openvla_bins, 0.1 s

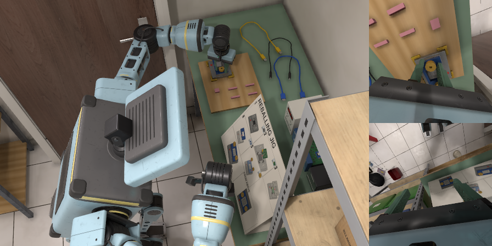R 113 253 1325, 9 52 85, -2 -85 53, 110. L 166 -243 1844, 8 52 85, -92 -29 26, 32. Base. Camera 2363, -9 -52 -85

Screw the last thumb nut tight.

128 128 128 128 128 128 255 128 128 128 124 104 91 74 128 128 128
